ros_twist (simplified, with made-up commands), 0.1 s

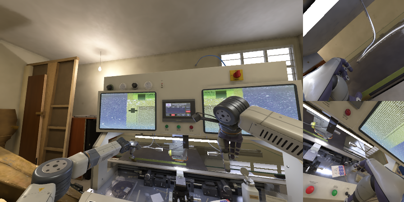R 625 17 185, 0 0 -100, 100 0 0, 96, tips 15 -12 123, 21 106 124, 4 106 125, -13 107 122, -28 104 102. L 757 580 53, 47 16 -87, -82 -27 -50, 40, tips 15 -9 117, 15 -85 118, 6 -43 75, -10 -40 66, -21 -39 60. Base. Camera 124 46 377, 85 52 10, 52 -85 0

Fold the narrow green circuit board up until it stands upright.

right_twist: {linear: {x: 0.000, y: 0.000, z: 0.000}, angular: {x: 0.00, y: 0.00, z: 0.00}}
right_gripper: {position: 0.096}
right_thumb: {thumb_x: 0.000, thumb_y: 0.000, thumb_z: 0.000}
right_index: {index_x: 0.000, index_y: 0.000, index_z: 0.000}
right_middle: {middle_x: 0.000, middle_y: 0.000, middle_z: 0.000}
right_ring: {ring_x: 0.000, ring_y: 0.000, ring_z: 0.000}
right_little: {little_x: 0.000, little_y: 0.000, little_z: 0.000}
left_twist: {linear: {x: 0.014, y: 0.003, z: 0.014}, angular: {x: 0.00, y: 0.00, z: 0.00}}
left_gripper: {position: 0.041}
left_thumb: {thumb_x: 0.000, thumb_y: 0.000, thumb_z: 0.000}
left_index: {index_x: 0.000, index_y: 0.000, index_z: 0.000}
left_middle: {middle_x: 0.000, middle_y: 0.000, middle_z: 0.000}
left_ring: {ring_x: 0.000, ring_y: 0.000, ring_z: 0.000}
left_little: {little_x: 0.000, little_y: 0.000, little_z: 0.000}
cmd_vel: {linear: {x: 0.000, y: 0.000}, angular: {z: 0.00}}
